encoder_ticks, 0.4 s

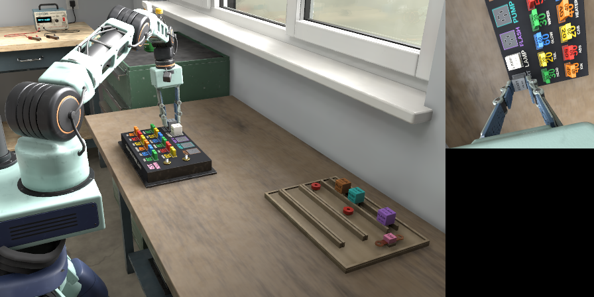R joints -46 69 20 43 -24 72 -28, 454 532 79, 4 -6 -100, -100 1 -4, 33. Torso joints 369. Base. Camera -14 -897 645, 38 83 -41, 91 -42 0
1525,2831,2274,2535,1781,2871,1727,33,369,0,0,2048

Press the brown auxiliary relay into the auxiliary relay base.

1524,2818,2275,2529,1783,2891,1724,43,369,0,0,2048
